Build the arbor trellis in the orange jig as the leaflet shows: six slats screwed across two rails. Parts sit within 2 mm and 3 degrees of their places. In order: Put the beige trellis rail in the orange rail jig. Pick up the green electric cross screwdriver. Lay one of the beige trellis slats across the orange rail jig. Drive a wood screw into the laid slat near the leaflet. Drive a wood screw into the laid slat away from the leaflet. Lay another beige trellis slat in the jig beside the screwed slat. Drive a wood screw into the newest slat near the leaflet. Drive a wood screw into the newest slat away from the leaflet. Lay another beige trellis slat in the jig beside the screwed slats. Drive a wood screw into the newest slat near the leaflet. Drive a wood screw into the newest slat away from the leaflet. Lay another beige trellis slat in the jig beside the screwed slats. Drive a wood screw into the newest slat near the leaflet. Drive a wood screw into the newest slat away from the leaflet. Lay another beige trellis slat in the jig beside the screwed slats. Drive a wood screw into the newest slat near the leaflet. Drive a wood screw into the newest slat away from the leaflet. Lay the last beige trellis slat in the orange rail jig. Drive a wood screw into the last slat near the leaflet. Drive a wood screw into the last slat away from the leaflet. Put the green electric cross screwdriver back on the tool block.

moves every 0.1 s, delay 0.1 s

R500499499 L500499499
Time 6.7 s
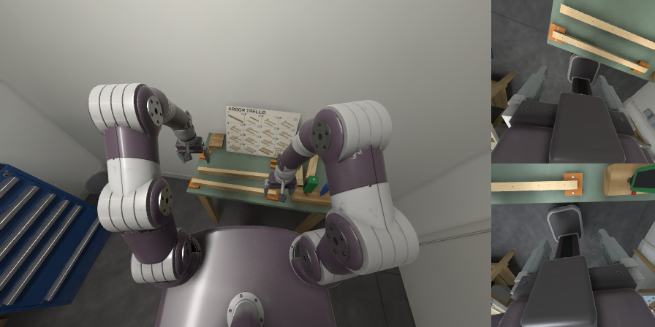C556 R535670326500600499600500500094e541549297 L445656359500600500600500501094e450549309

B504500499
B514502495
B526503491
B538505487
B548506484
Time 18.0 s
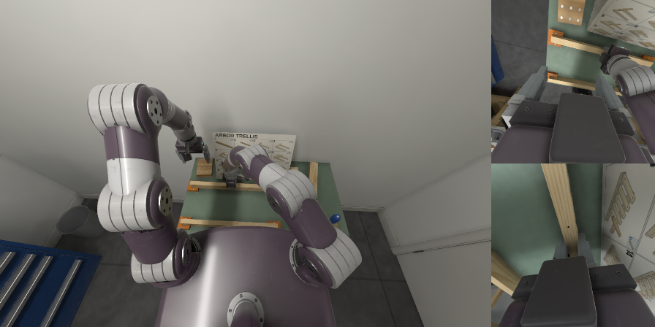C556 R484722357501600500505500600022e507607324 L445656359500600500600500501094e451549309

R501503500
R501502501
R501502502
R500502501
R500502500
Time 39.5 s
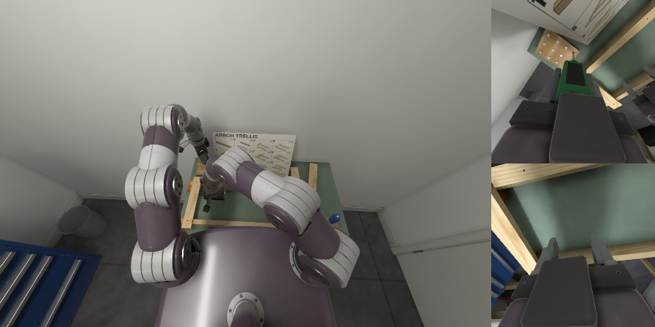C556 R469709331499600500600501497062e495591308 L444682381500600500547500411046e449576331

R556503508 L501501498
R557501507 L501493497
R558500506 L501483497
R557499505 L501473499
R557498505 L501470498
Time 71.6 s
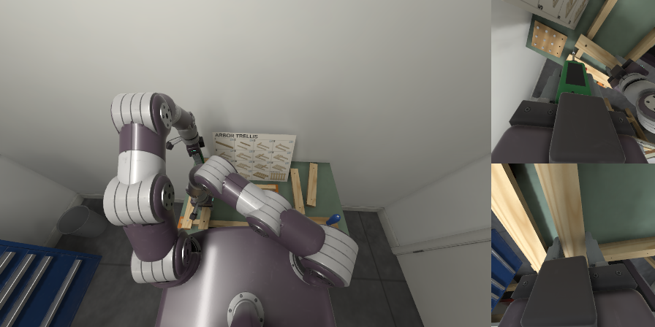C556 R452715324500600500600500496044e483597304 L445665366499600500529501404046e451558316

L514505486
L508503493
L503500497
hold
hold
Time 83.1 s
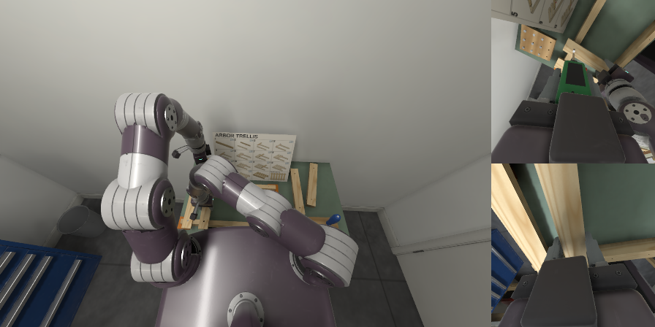C556 R452715324499600500600501496044e483597304 L451668360498600500530500405046e454557314

L501499499
L501501499
L501502498
L501503498
L501504498
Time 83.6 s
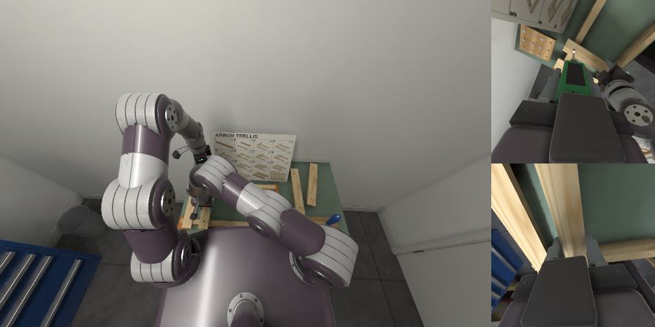C556 R452715324499600500600501496044e483597304 L451669360499600500530501405046e454557315

L501504499
L501503499
L501503499
L501503499
L501503498
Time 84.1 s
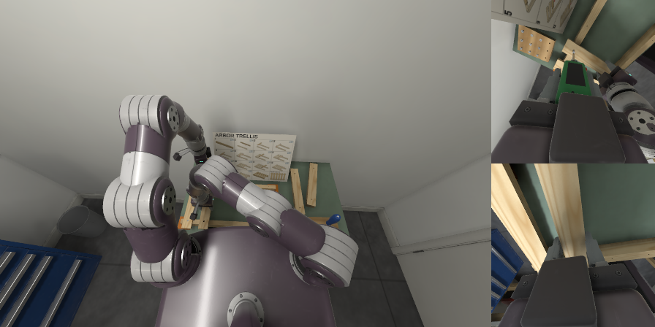C556 R452715324499600500600501496044e483597304 L451672360499600500530501405046e454559316

L501503498
L501497499
L501496499
hold
hold
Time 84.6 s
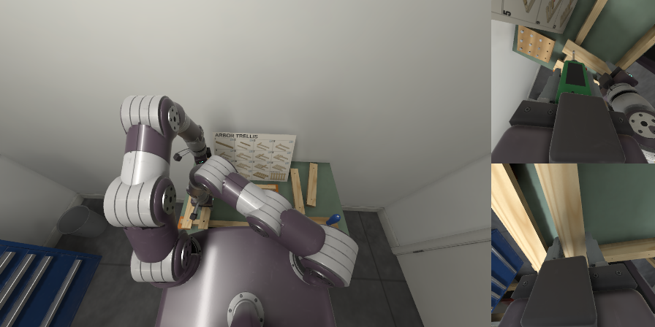C556 R452715324499600500600501496044e483597304 L451673360499600500530500405046e454560317

hold
hold
hold
L501500498
L501502498
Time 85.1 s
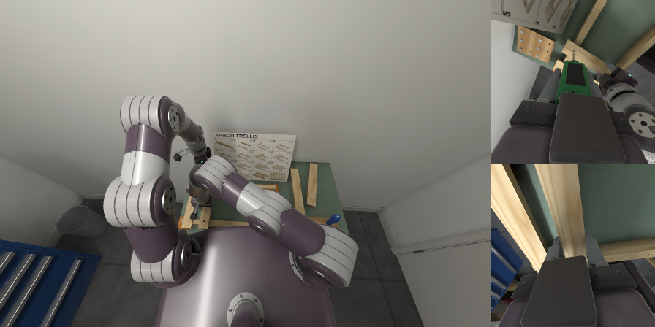C556 R452715324499600500600501496044e483597304 L451673360499600500530500405046e454560317

L500503498
L500503498
L501503499
hold
hold
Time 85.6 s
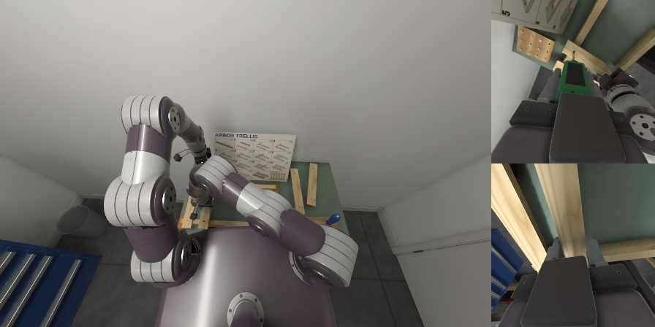C556 R452715324499600500600501496044e483597305 L451674360499600500531501405046e454560318

L500503498
hold
hold
hold
L501504498
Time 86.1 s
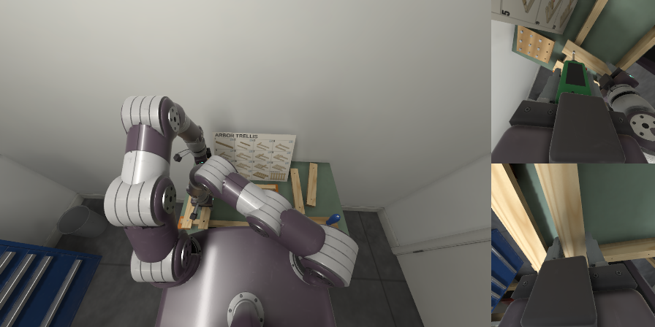C556 R452715324499600500600501496044e483597305 L451674360499600500531501405046e454560318

L500507498
L500509498
L500511498
L500512499
hold
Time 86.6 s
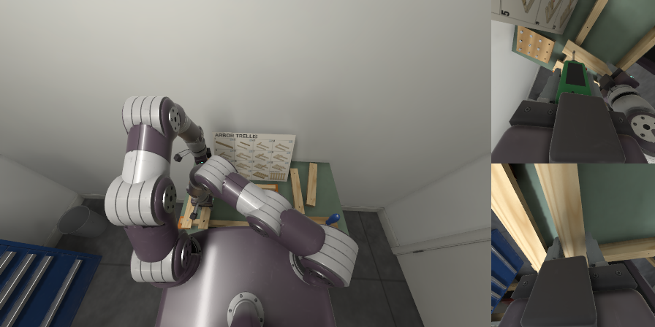C556 R452715325499600501600501495044e482597305 L451674361499600500531501405046e453561319

L500512498
L500513498
hold
hold
hold
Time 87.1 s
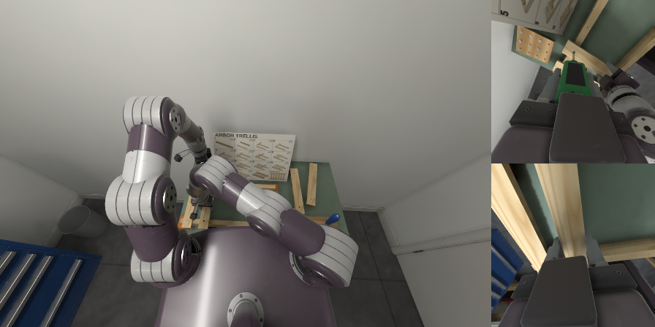C556 R452715325499600501600501495044e482597306 L451674361499600500531501405046e453561319

L499513498
L499513498500502501500
hold
hold
hold
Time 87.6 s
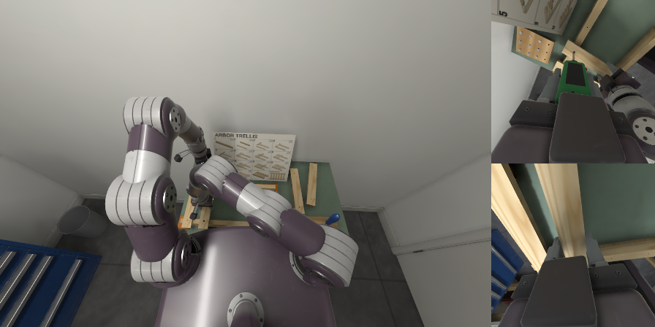C556 R452715325499600501600501495044e482597305 L451675361499600500530501405046e453561319

L500513499
hold
hold
L499513498
hold
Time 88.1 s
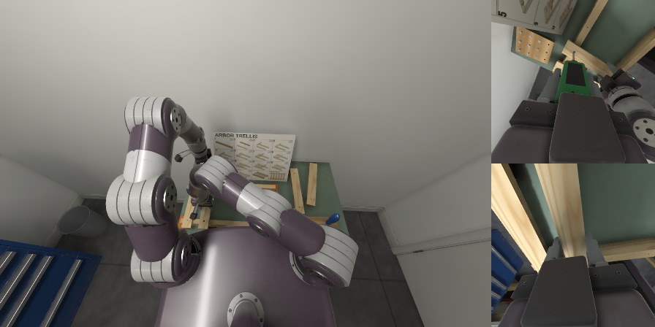C556 R452715325499600501600501495044e482597305 L451675361499600500530501405046e453562319

L499513498500502501500
hold
hold
L499513498
hold
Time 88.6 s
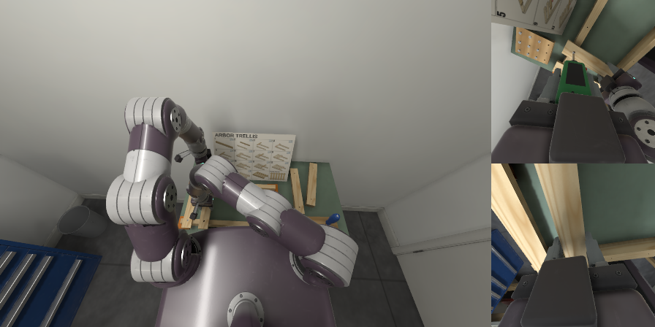C556 R452715325499600501600501495044e482597305 L451676361499600500530501404046e453562320

L499513498
hold
L499513498
L499513498
L499513498
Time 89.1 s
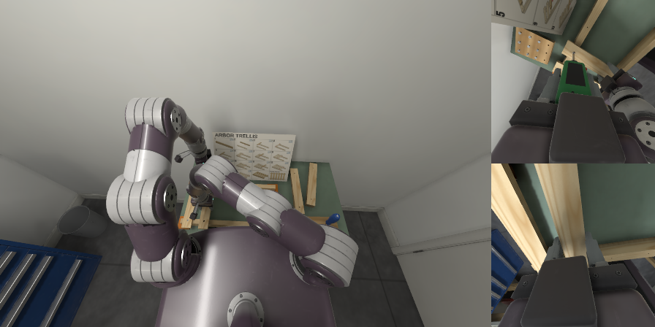C556 R452715325499600501600501495044e482597305 L451676361499600500530501405046e453562320

L499513498500502501500
L499513498
hold
L500513498
L500513498
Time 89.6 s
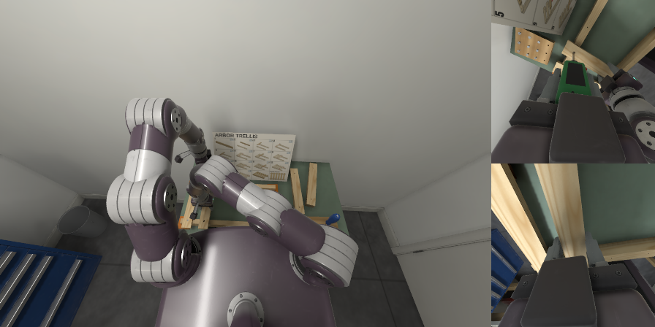C556 R452715325499600500600501495044e482597305 L451677361499600500529500404046e453563320

L499513498
L499513498
hold
L500513498
hold
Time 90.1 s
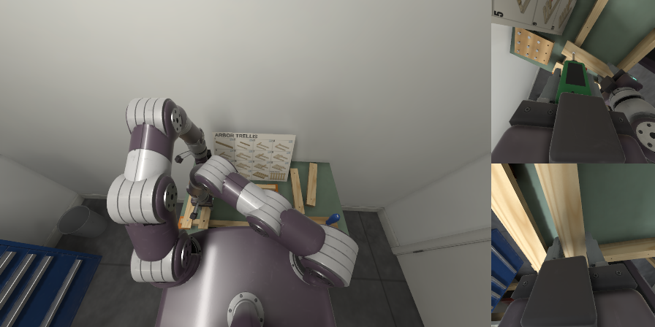C556 R452715325499600500600501496044e482597305 L451677361499600500530500404046e453563320

L499513498
hold
hold
L500513498
hold
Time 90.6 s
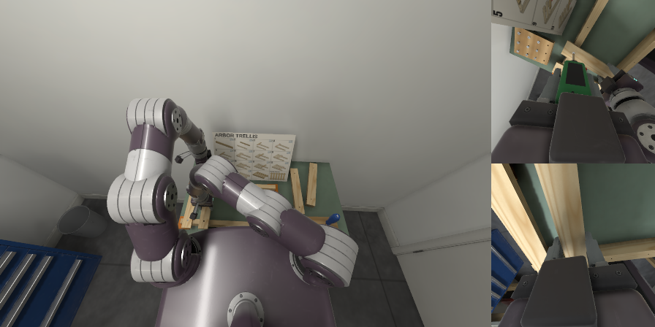C556 R452715325499600501600501496044e482597305 L451678361499600500530500405046e453563320

L499513498
L499513498
hold
hold
L499513498
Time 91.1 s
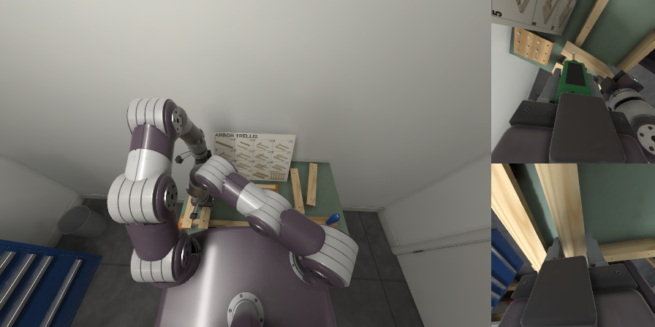C556 R452715325500600501600501496044e482597305 L451678361499600500530500405046e453563320

L500513498500503501500
hold
hold
R500499500500500500500 L501499500500501500500
hold
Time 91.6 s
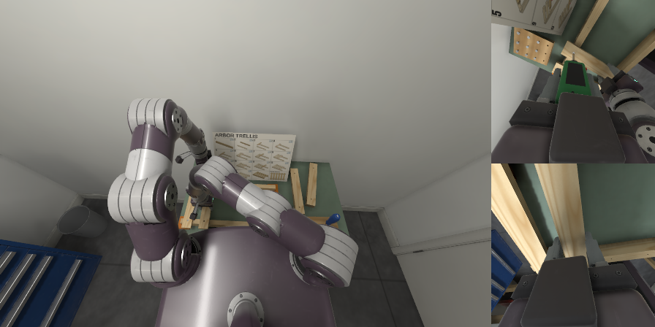C556 R452715325500600501600500496044e482597305 L451678361499600500530500405046e453564321

hold
L501499499
hold
hold
R499500499500500499500
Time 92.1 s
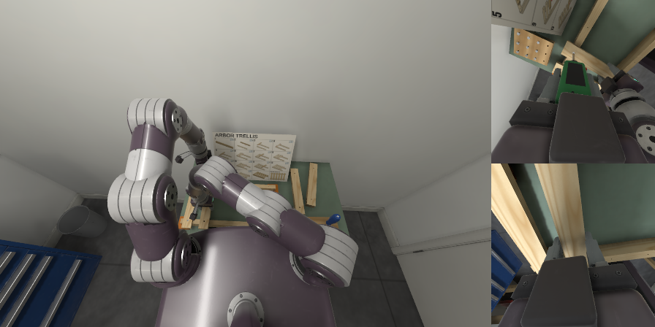C556 R452715324500600501600500496044e482597304 L451678360499600499530500404046e454563320

hold
R499499500500500499500
hold
hold
hold
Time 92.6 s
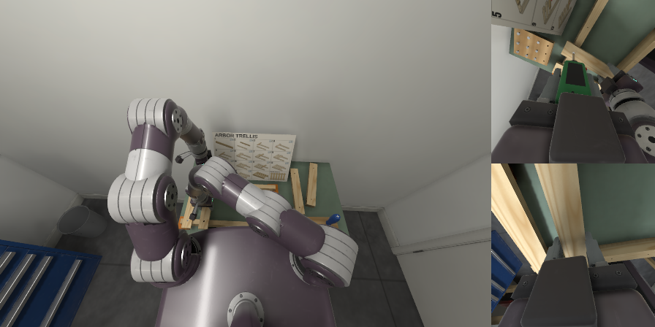C556 R452715324501600501600499496044e482597304 L451678360499600499529500404046e454563320

R500499500
R501500499
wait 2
R501500499500500499518 L501491500
L500484503
L497485514
R502499499 L494490526500499500500
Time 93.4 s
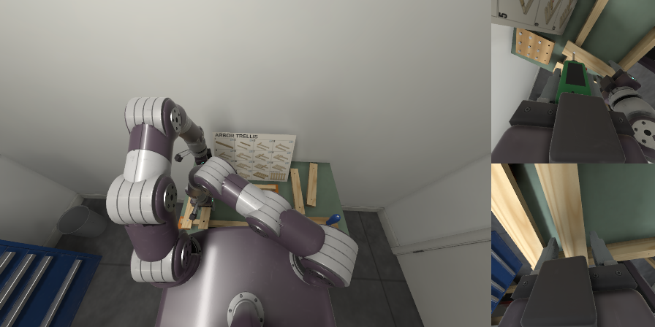C556 R452715324501600501600499495062e482598304 L451675361499600500529500404046e454562318

L492499537
R501498500 L490506543
R501490499 L490508542
R505481499 L492506537
R517480501500501500500 L495505528502499501500
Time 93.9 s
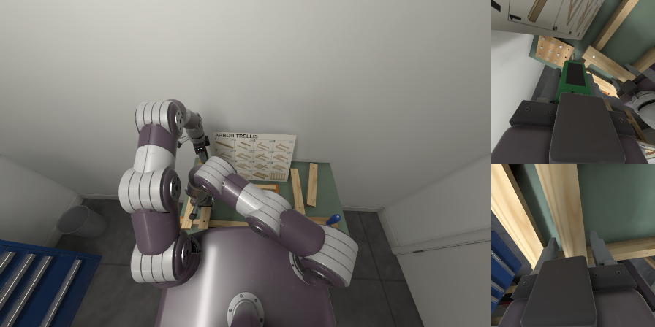C556 R453714324502600501600498495062e483596303 L446676379499600498530498405046e451572327

R531486504500502500500 L498504518
R544493507500502500500 L500502508
R550498508500502499500 L501500502
R553501509500503499500 L501499499500500500500
R553502510
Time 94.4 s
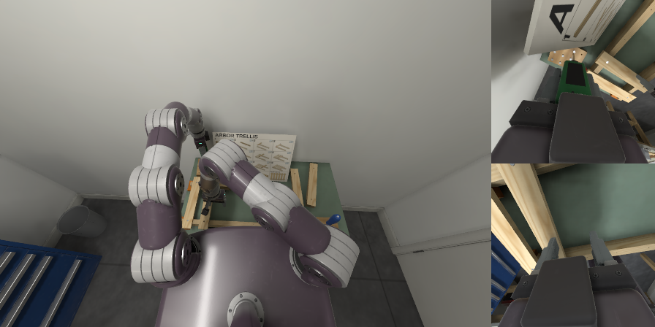C556 R469708327501600501600499493062e490585309 L444678389499600500531500405046e450580332

R553503510500502500500
R553504509500503500500
R553505510500503499500
R553504512500502499500
R553503512501502499500
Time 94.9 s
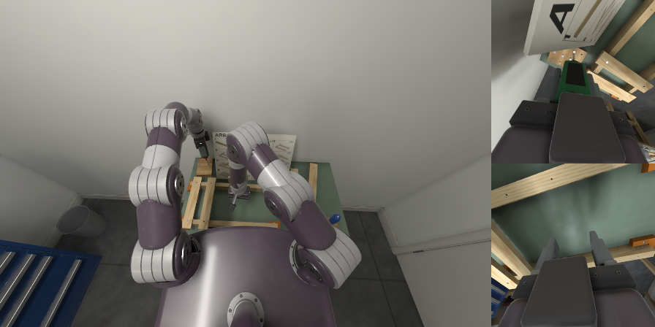C556 R497709333501600501599499488062e504583322 L444678388499600499531500405046e450580332

R553502512501503499500
R553501512501503499500
R554501511501503499500
R553500512
R553498513501502499500
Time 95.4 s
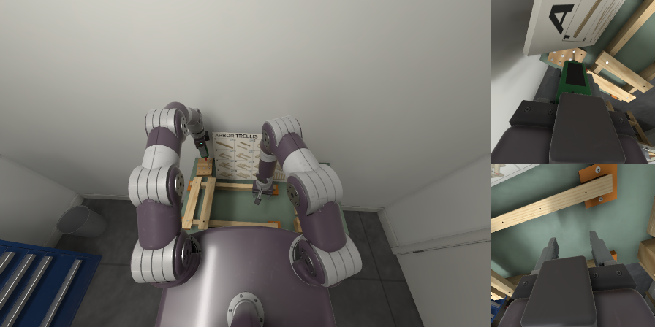C556 R525711339500600500599500483062e527584329 L444678388499600499531500405046e450580332

R553497513501503499500
R552497512500503499500
R543498510
R531498508500501498500
R526497507500502498500
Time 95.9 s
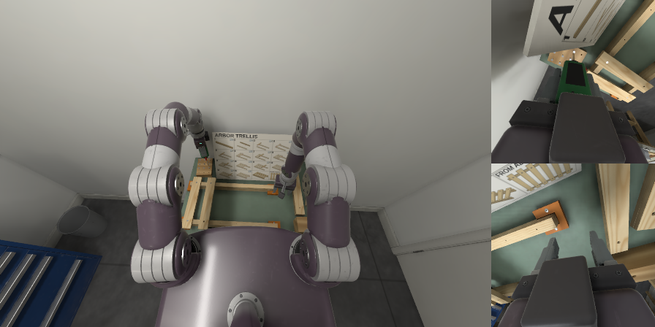C556 R550710345500600501598500480062e550583335 L444678388499600499531500405046e449580332

R525497506
R534497507500502500500
R545497510
R552497512499502501500
R552497513
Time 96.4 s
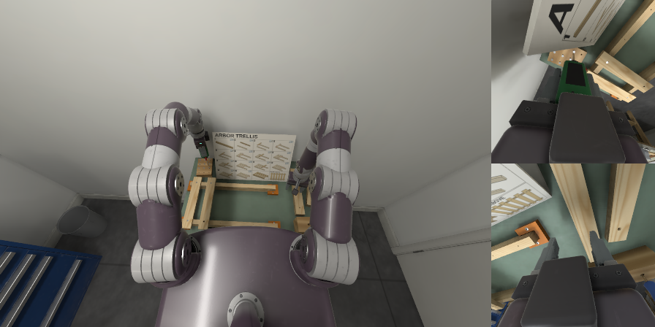C556 R568709349502600501597498477062e564583335 L444678388499600499531500405046e450580332

R549499511
R545501509
R535504507
R523507504
R512506502
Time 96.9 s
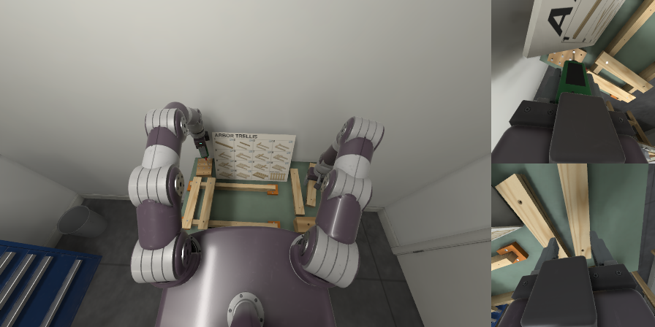C556 R591710356500600500597500476062e580587331 L443678388499600499531500405046e449580332

hold
R500499499
hold
hold
hold
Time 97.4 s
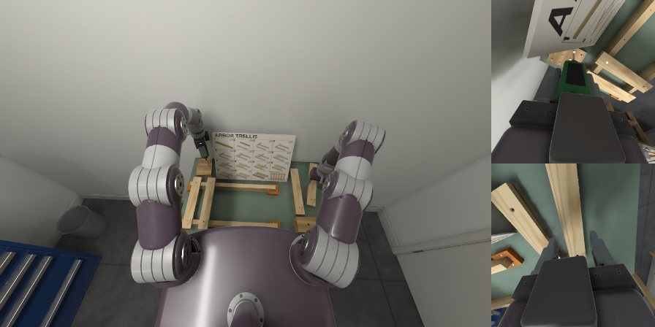C556 R594712356501600500597499476062e582589331 L444678388499600499531500405046e449580332

hold
R499500499 L499498499
hold
R499499499
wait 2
R500505499500501500500 L499502498
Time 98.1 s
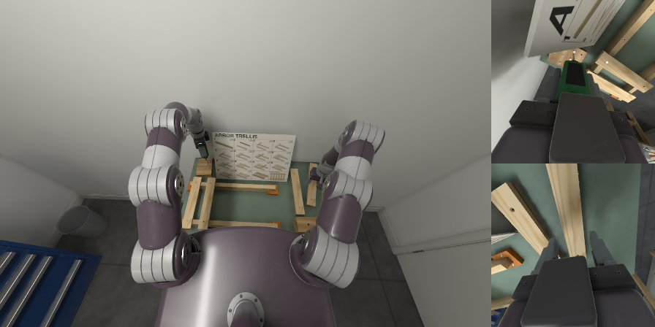C556 R594712356501600500597499476062e582589331 L443678388499600499531500405046e449580332

R500512499500502500500 L499506497
R500516499 L499507497
R500517498 L500505498
R500514499 L500503499
R500510499500500500460 L500503499
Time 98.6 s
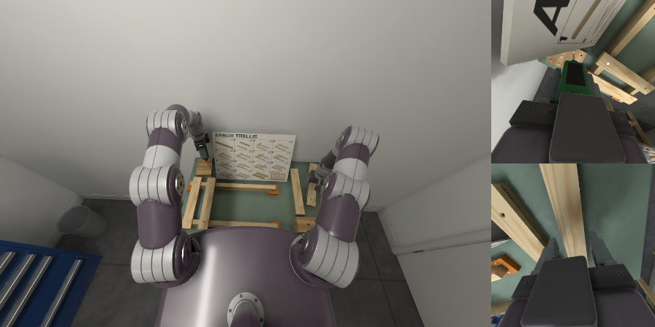C556 R594719356501600500597499474062e583595332 L443682388499600499531500405046e449582332

R500505499500500500460 L499504499
R500501499501500500460 L499505498
R499500499501500499490
R499500499500500499490 L500504498
R499500500500500500490
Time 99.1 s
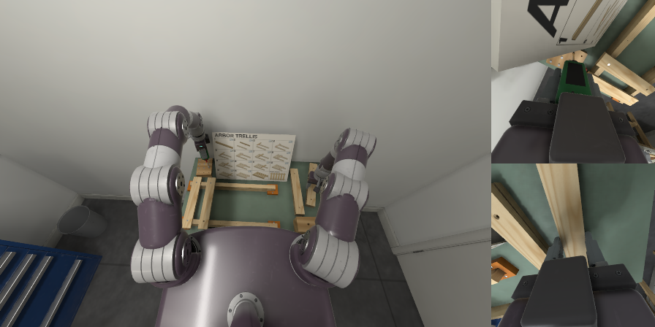C556 R594721357501600500596499474044e583598333 L443683389499600500531500405046e449583333

R499499500 L500502498
R499493500 L499494498
R499486499 L499483498
R499483499 L499472499
R500485498 L500468497
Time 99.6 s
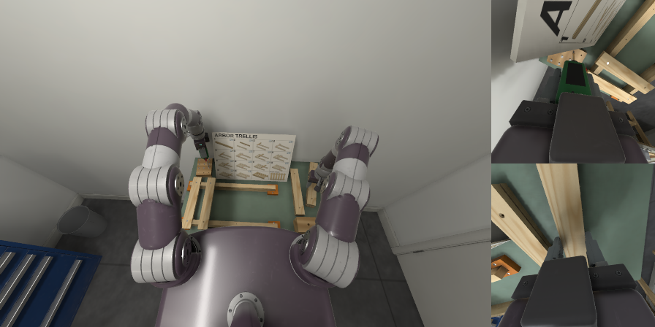C556 R594718356501600500596499474044e583596332 L443679388499600499531500405046e449581331

R500491498 L500468491
R500496499 L501471483
L503479470
L504487456
L503492448
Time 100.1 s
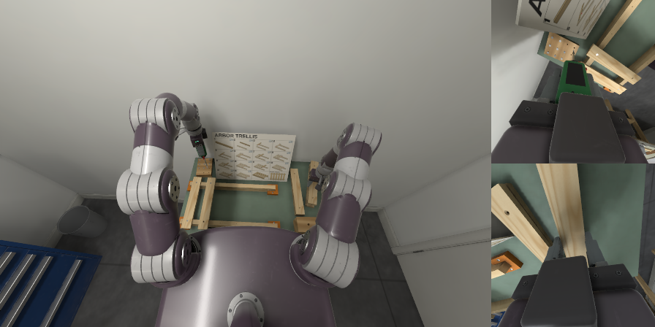C556 R594715356501600500596499474044e582593331 L444666379499600500531501405046e450567324

L502494446
L502495447
L501496447
L501496446
L501496446
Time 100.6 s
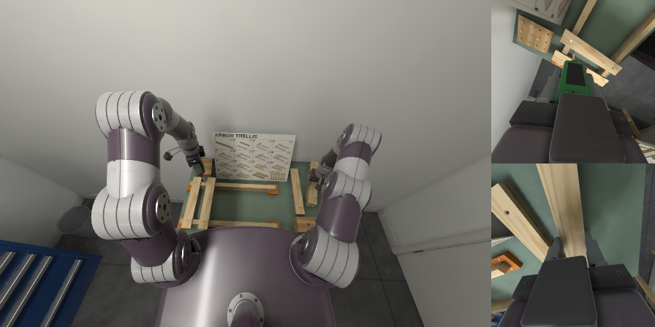C556 R594715356501600500596499474044e582593332 L446664351499600500531501405046e451553309

L501496446
L501496446
L502497447500501500500
L502499447
L502502450
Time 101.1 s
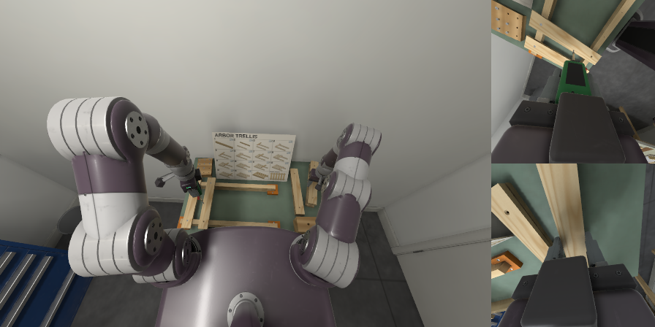C556 R594715357501600500596499474044e582593332 L448662324499600501530502405046e452544292

L502504457
L501508469
L500509482499500499500
L499506492
L499501497
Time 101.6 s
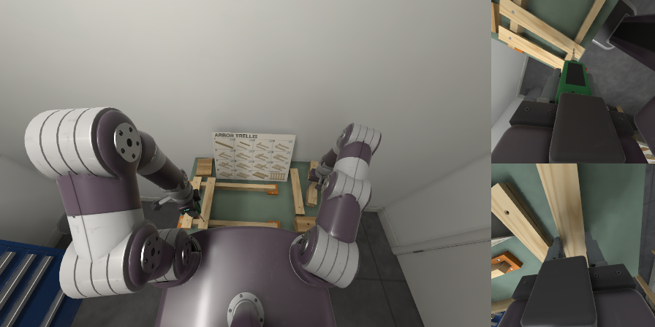C556 R594715357501600500596499474044e582593333 L449666308500600500530500404046e452542285

hold
hold
hold
hold
L499501499
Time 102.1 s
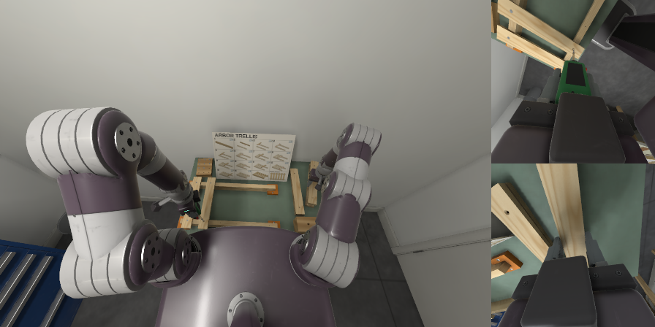C556 R594715357501600500596499474044e582593332 L449667307500600500530500404046e452543285

L499504500
L500505500
L500504500
L499504499
L499504499
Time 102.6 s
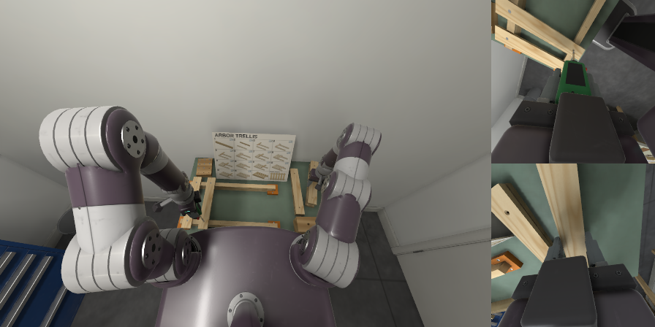C556 R594715357501600500596499474044e582593332 L449669307500600500530500404046e451544288

L499504499
L500504498
L500503498
L500501499
hold
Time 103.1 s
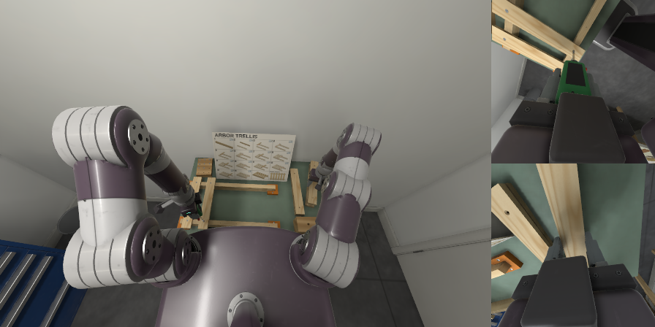C556 R594715357501600500596499474044e582593332 L449672307500600500530500404046e451546291

hold
hold
L499500499
L499501499
L499502499
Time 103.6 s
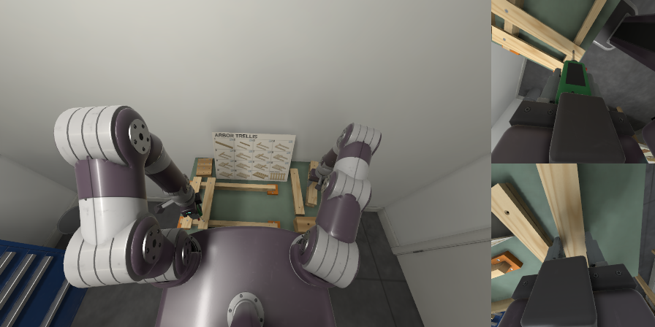C556 R594715357501600500596499474044e582593332 L449673307500600500530500404046e451547292

L499503499
L499503499
hold
L499503499
hold
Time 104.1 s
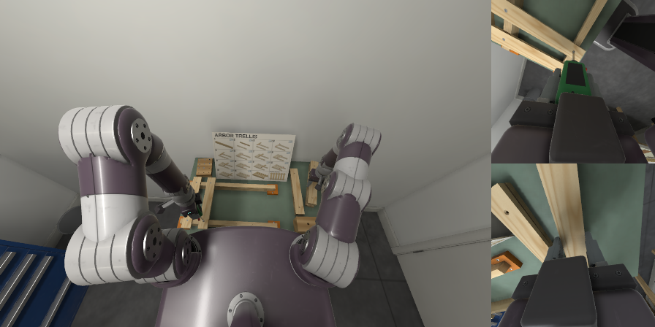C556 R594715357501600500596499474044e582593333 L449673308500600500530500405046e451548293

hold
hold
L500504498
L500506498
L499508498
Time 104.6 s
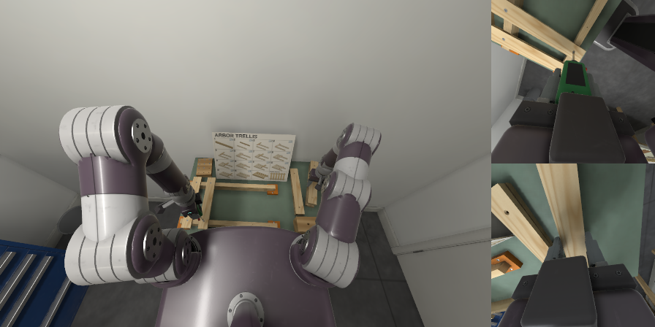C556 R594715357501600500596499474044e582593333 L449674308499600500530500405046e451548293

L499509498
L499510498
hold
L499510499
hold
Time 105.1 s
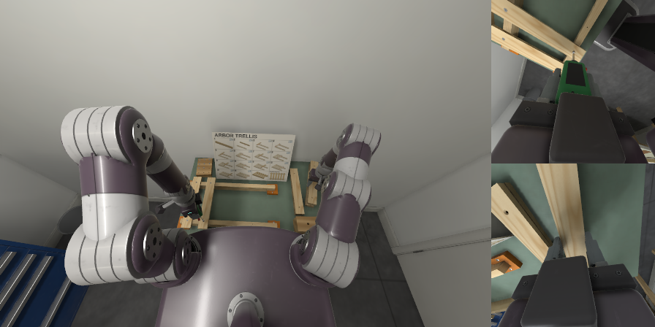C556 R594715357501600500596499474044e582593333 L449674308499600500530501405046e450548294

L500510498
L500510498500502500500
hold
L499510498
L499510498
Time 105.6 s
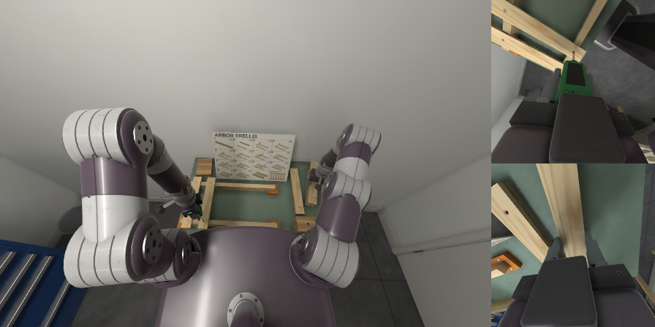C556 R594715357501600500596499474044e582593333 L449674308499600500529501404046e451549294

L499510499
L499510499
hold
L499510498
hold
